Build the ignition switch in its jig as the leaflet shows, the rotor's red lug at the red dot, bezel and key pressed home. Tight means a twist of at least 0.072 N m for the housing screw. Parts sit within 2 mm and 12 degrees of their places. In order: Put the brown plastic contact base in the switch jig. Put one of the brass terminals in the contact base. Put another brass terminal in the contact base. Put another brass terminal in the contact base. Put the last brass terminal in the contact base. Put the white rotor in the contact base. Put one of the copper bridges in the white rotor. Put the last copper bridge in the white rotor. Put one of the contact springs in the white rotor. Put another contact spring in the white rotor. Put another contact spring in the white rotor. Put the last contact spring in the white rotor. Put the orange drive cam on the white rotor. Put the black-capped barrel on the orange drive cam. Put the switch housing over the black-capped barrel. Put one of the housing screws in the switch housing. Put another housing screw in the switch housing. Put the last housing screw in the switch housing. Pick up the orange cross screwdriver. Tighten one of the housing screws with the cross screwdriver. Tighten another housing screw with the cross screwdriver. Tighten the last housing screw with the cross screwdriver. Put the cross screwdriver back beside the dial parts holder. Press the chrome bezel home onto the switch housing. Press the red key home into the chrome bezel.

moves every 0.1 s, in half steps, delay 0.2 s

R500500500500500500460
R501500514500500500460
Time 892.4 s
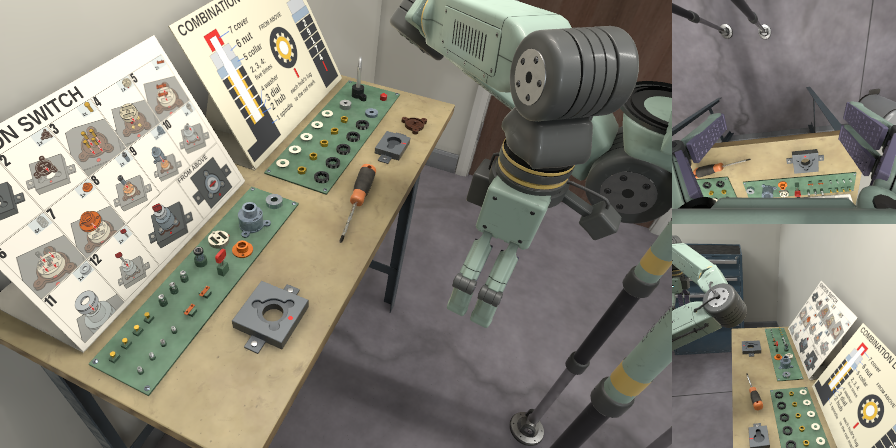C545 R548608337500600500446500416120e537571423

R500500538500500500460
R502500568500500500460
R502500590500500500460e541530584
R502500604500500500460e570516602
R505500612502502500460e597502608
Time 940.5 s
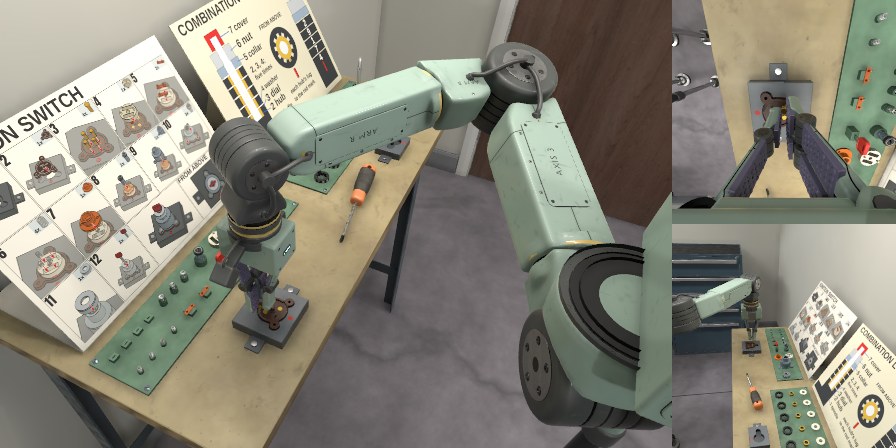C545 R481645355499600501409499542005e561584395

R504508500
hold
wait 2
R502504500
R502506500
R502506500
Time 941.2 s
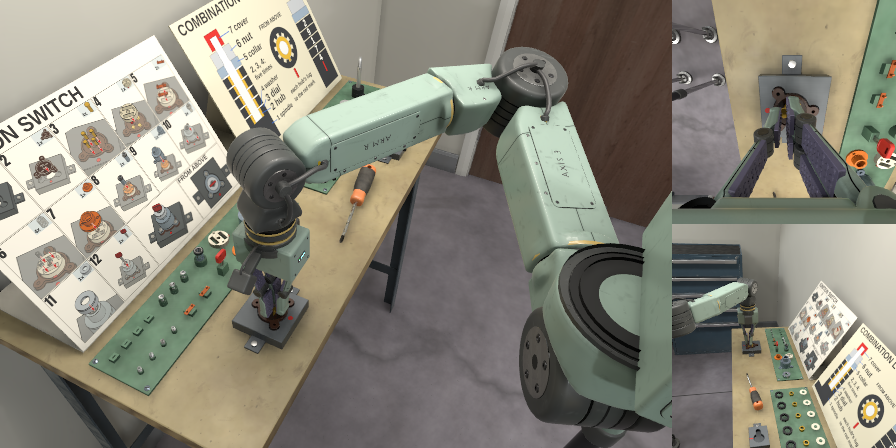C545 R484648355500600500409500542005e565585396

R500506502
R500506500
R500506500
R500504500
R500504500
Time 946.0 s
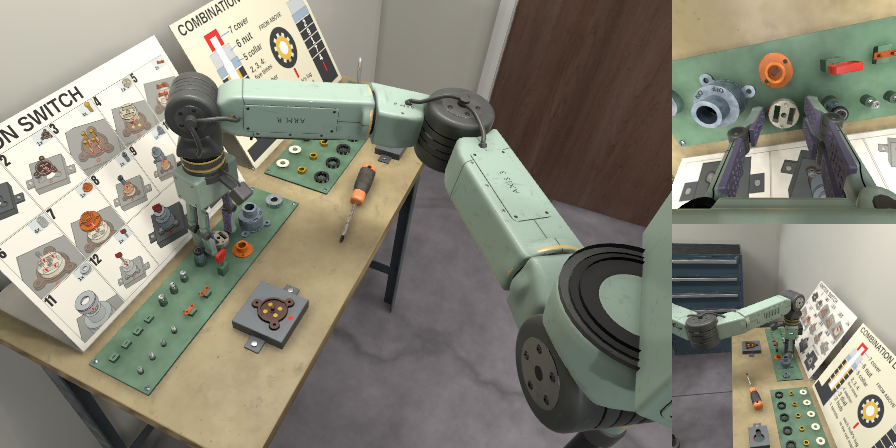C545 R456654394500600500442500418045e546600396

R500498500500500500460
R500498500500500500460
R500500500500500500460
R500500500500500500461
hold
hold
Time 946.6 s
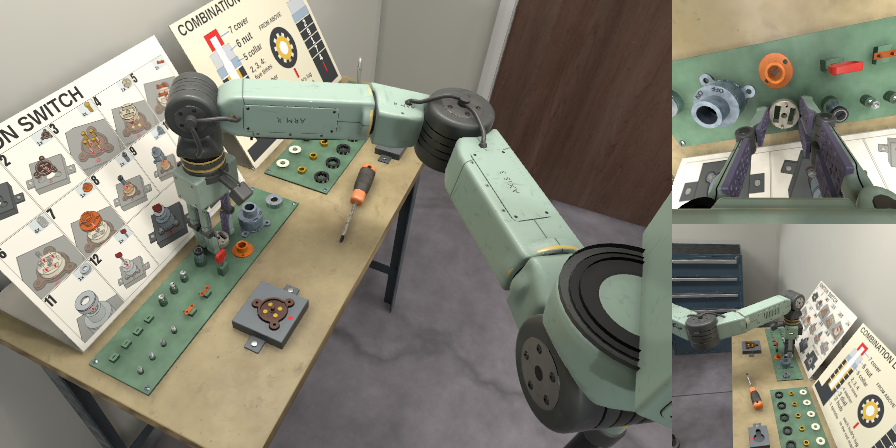C545 R456654394500600500442500418034e546600396

hold
hold
hold
hold
R500492500
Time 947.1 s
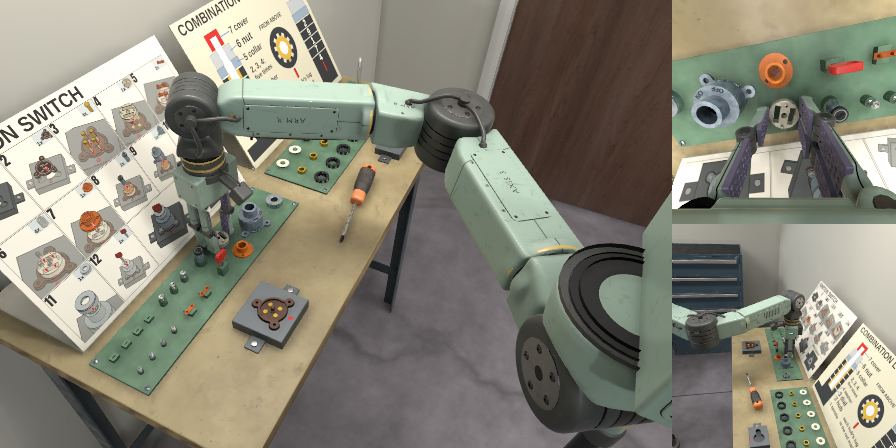C545 R456654394500600500442500418033e546600396

R502478500500502500500
R506458494500510500500
R513444481500522500500
R531444454500542500500
R550452433500562500500
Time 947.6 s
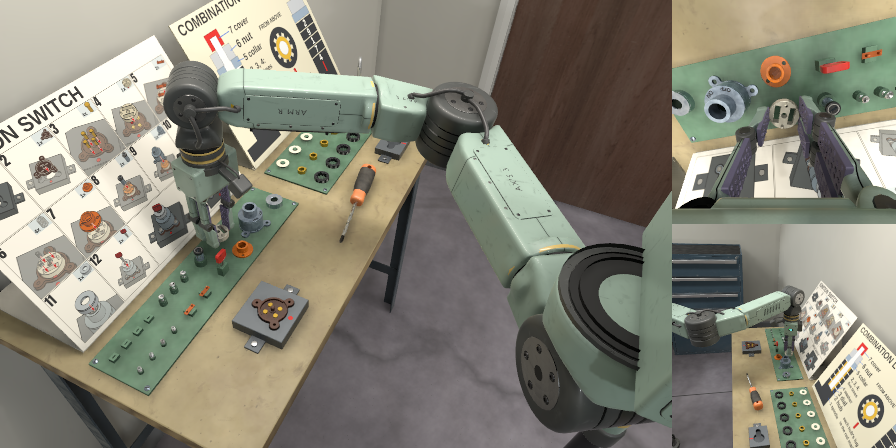C545 R456648393500600500439500421033e546598396

R559472418500576500500
R561488412498582498500
R562500408498584498500
R564502408498584500500
R561510416498574500500
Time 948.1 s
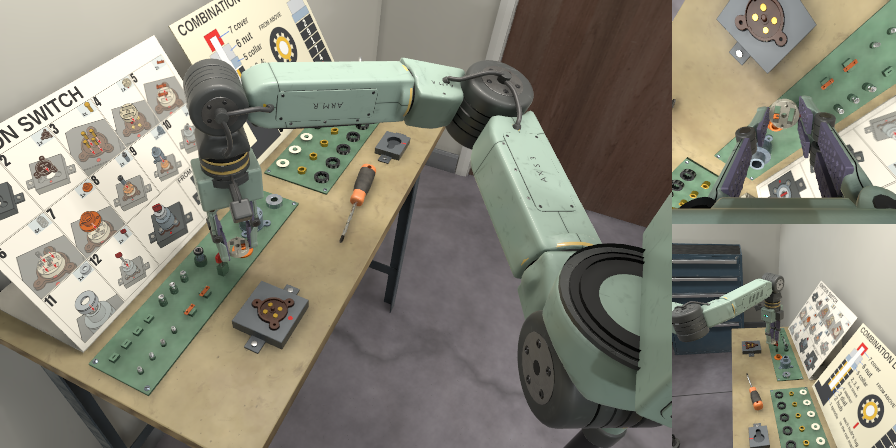C545 R469639375500600501405500470033e555590396

R553518425496560500500e526494500
R535530448496540498500
R518536471498522498500
R507526490498510500500
hold
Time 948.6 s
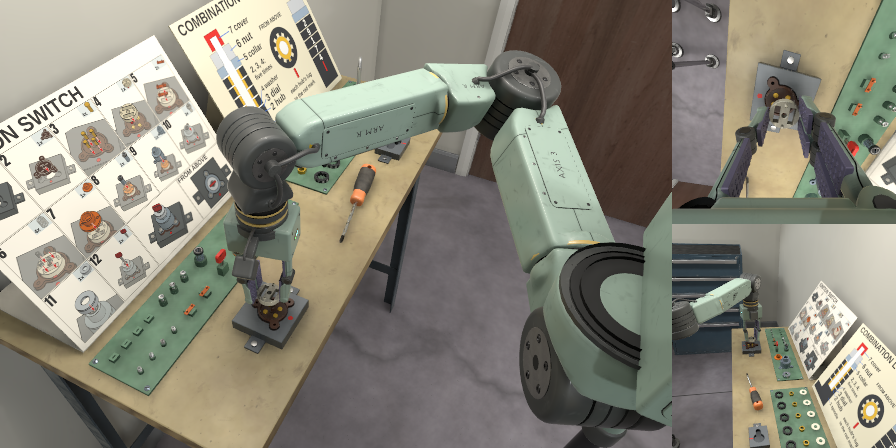C545 R482645356500600500403500522033e563587396

R500500500500500500500
hold
hold
hold
R500504500
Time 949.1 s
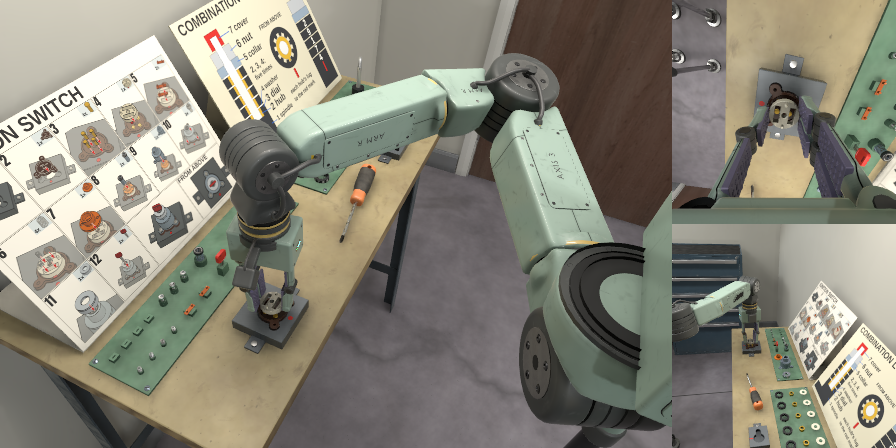C545 R482646356500600500403500524033e563588397

R500510500
R500510500
R500508500
R500506500
R500506500
R500508500
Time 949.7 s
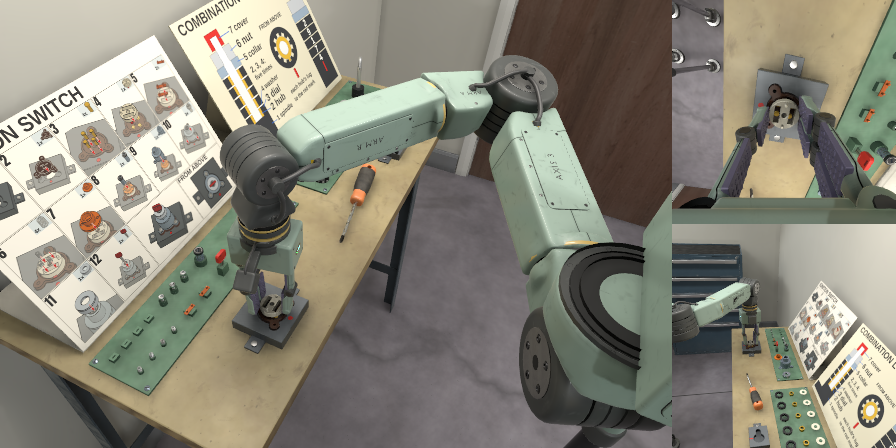C545 R482648356500600500403500524033e563589397

R500506500
R500506500
R500506500
hold
hold
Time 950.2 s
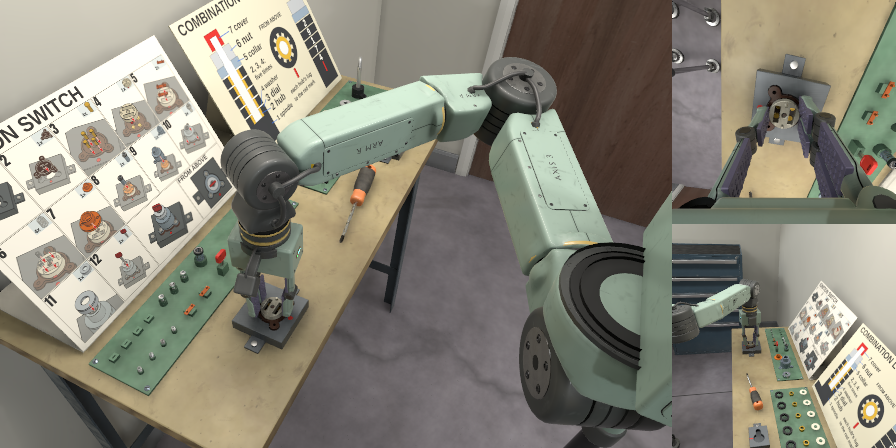C545 R482649356500600500403500524033e563589397

R500502500500500500510
R500500500500500500509
hold
hold
hold
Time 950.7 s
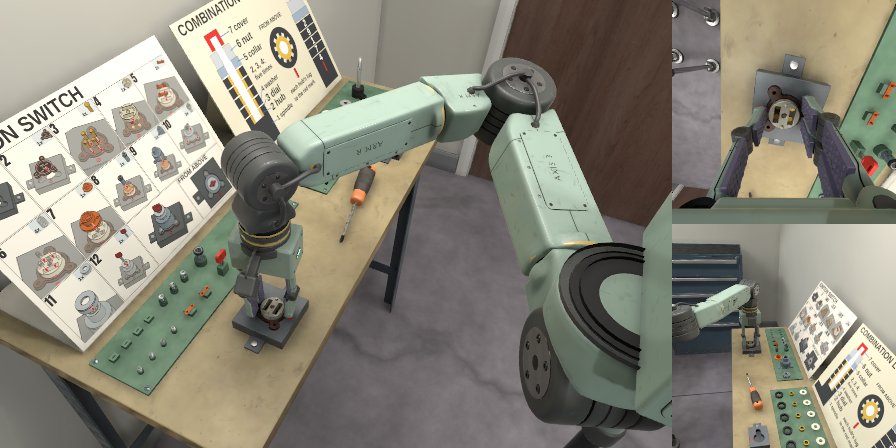C545 R482650356500600500403500524042e563589397

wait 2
R500488500
R498474500
R492452504500502500500
R480440507500504500470
R451440517500510500500
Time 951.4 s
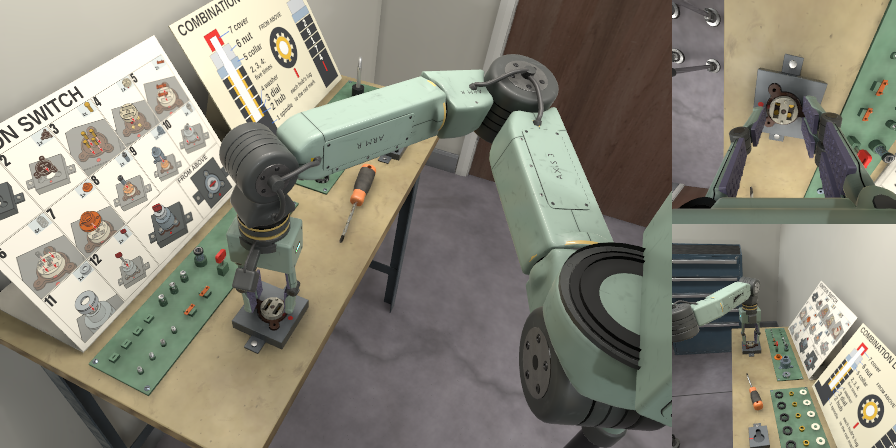C545 R482646356500600500403500524042e563588397

R424454527500514500500
R406482532500518500500
R402512534500518500500
R418546529500518500500
R445566519500514502500
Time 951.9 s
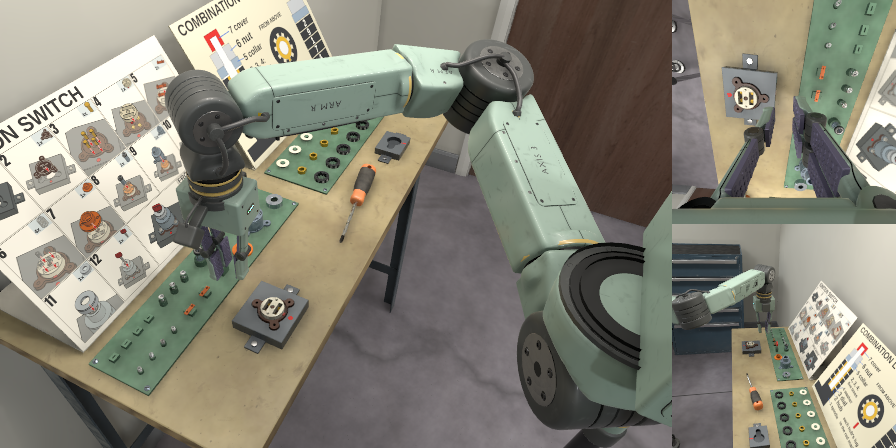C545 R465635362500600500406500535016e552582394

R471566510502510502500
R488552505
R496530502
hold
hold
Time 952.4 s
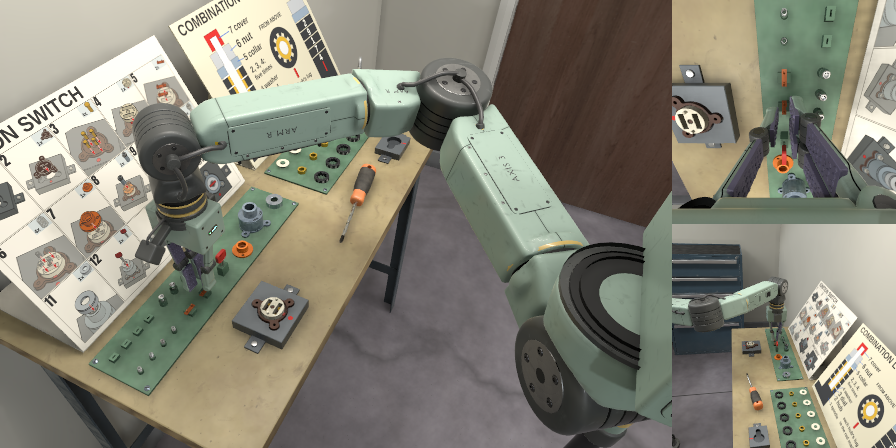C545 R455649366501600500410500543012e541588393

R502500500
hold
R500506500
R500512500
R500516500
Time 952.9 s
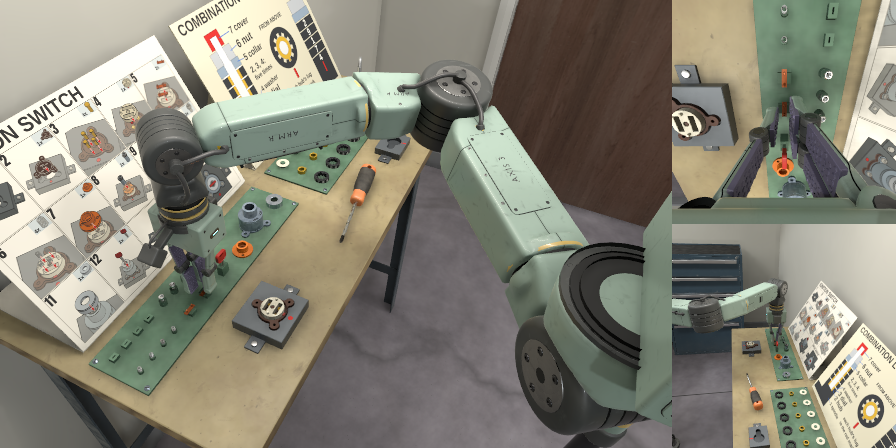C545 R455650366500600500410500543012e541589393

R500512500
R500508500
R500506498
hold
hold
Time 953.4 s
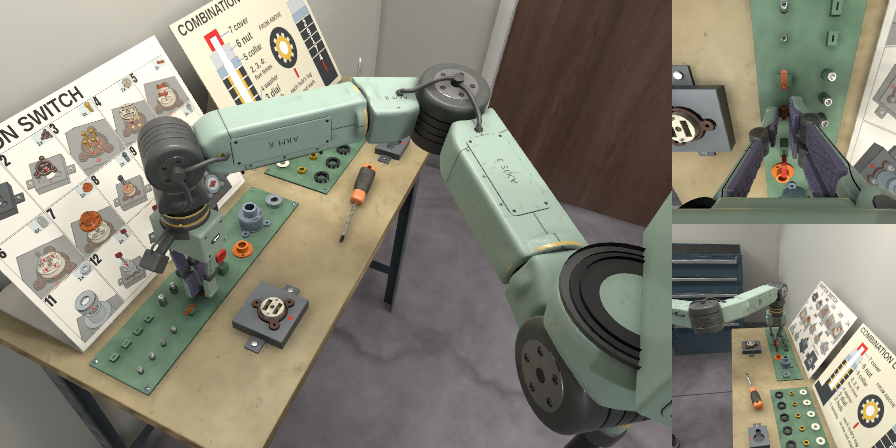C545 R455653366500600500410500543012e541590394

hold
R500500500500500500488
hold
hold
hold
hold
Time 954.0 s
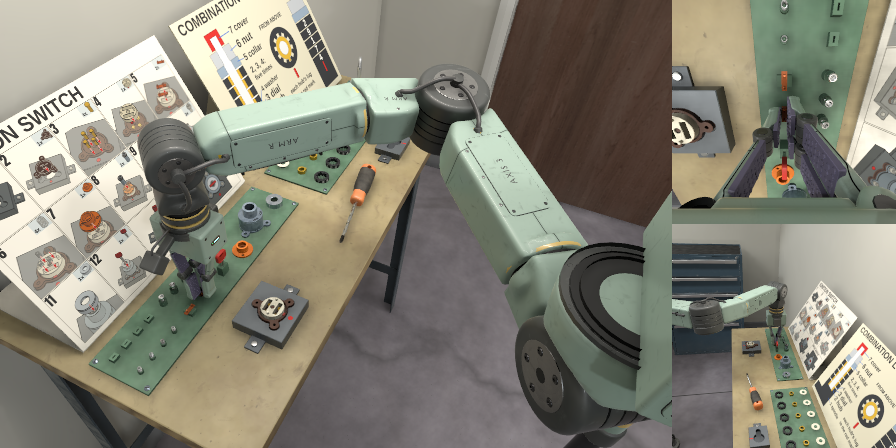C545 R455653366500600500410500543003e541591394

hold
hold
hold
hold
hold
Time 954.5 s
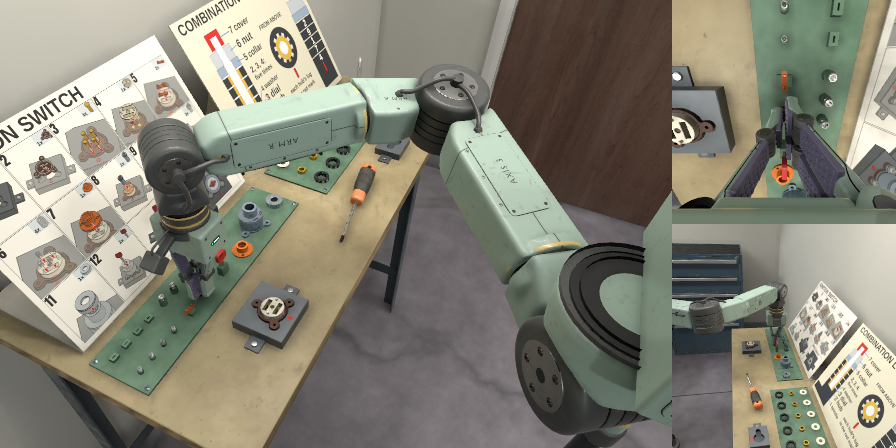C545 R455653366500600500410500543001e541591394

R500488500
R502474500
R516460495
R533454490500498500500
R561464478
R584482471
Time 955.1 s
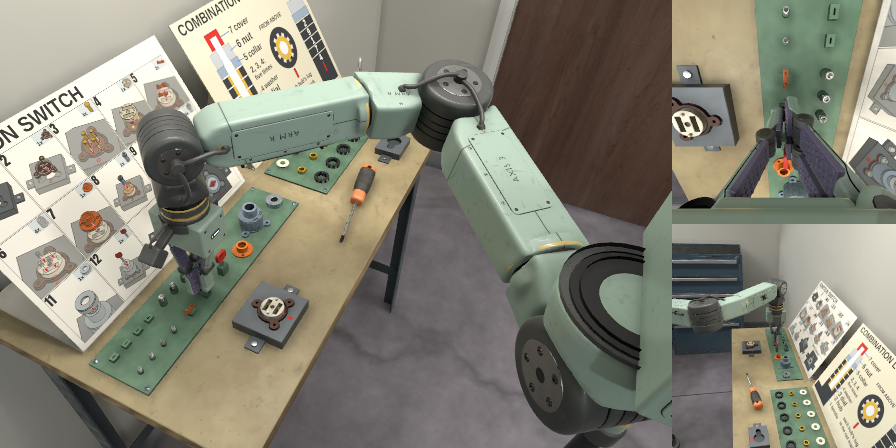C545 R456648365500600500410500543001e542588393

R592496468498498500500
R584504471498498498500
R561516478
R535522488500498498500
R516518495
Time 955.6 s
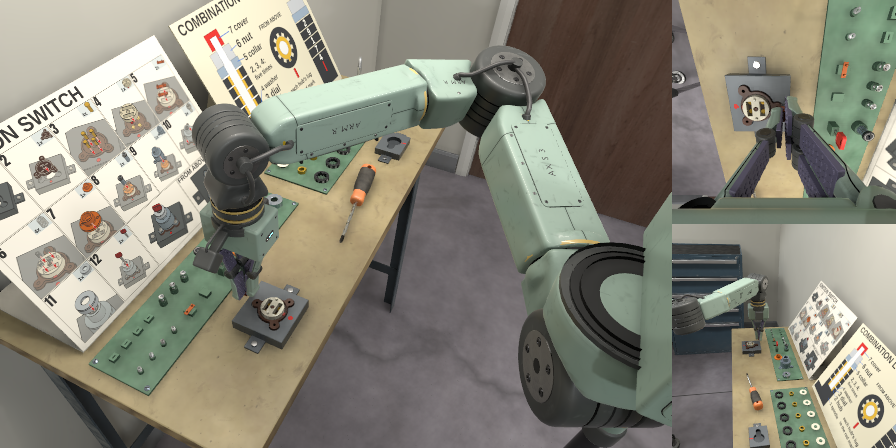C545 R476644359499600500409499541001e559585396

R506508498
hold
hold
hold
R498502500
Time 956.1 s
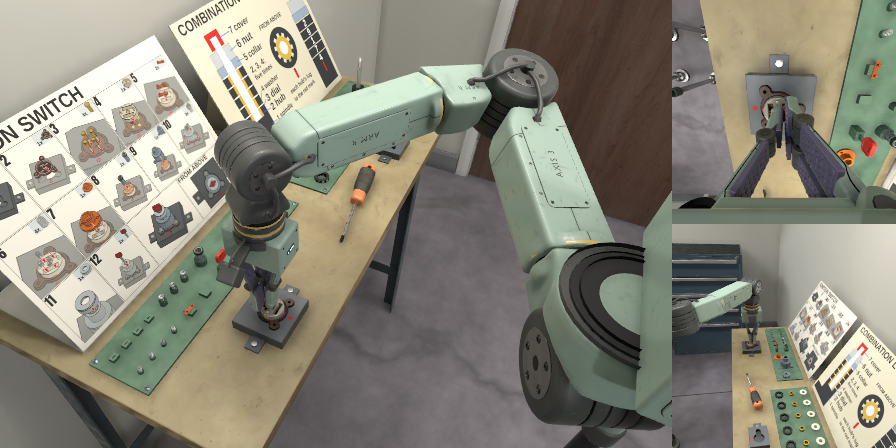C545 R481647357500600500408500540001e562586396

R500506500
R500508500
R500508500
R500506500
R500504500
R500504500
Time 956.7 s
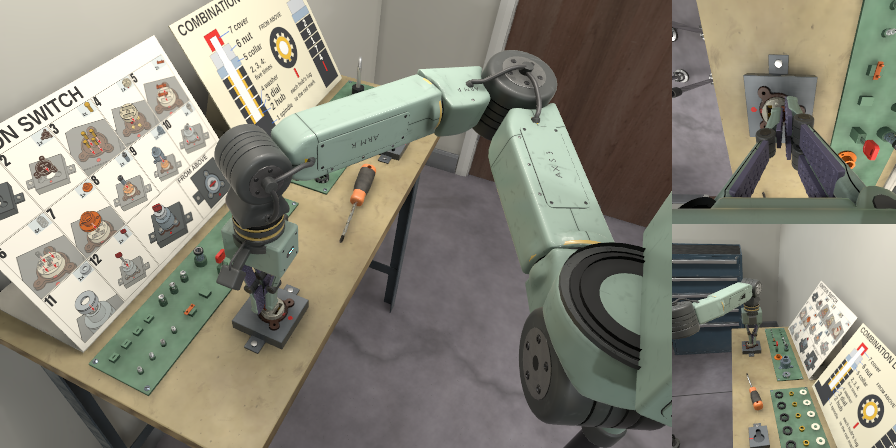C545 R480648357500600500409500540001e562587396

hold
hold
R500500500
R500498500500502500510
R500498500500502500503
hold
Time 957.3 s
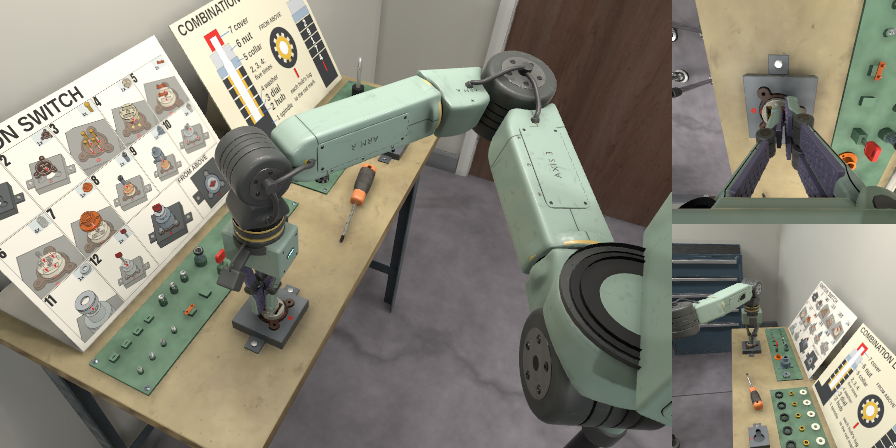C545 R480649357500600500408500540001e562587396

hold
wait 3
R500488500
R496476500
R476466501
R450466501500500500504
